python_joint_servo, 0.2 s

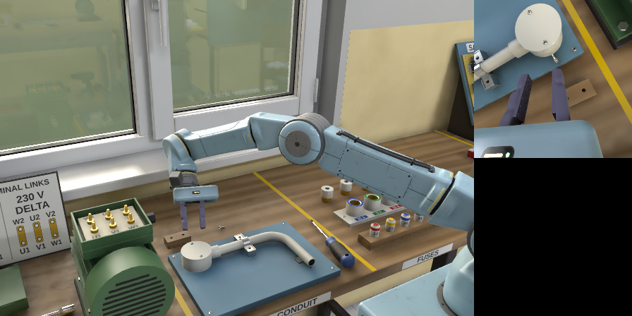R joints -31 71 8 42 -12 120 9, 518 437 67, -69 23 -68, 32 95 -1, 29. Torso joints 455. Base. Camera -311 760 651, 80 -43 -42, -47 -88 1
arm.servo_j([-0.543, 1.233, 0.136, 0.731, -0.207, 2.102, 0.164])
arm.gripper.move(0.029)
torso.move(0.455)
base.move(0.000, 0.000, 0.000)

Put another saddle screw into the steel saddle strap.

arm.servo_j([-0.578, 1.344, 0.149, 0.503, -0.389, 2.332, 0.012])
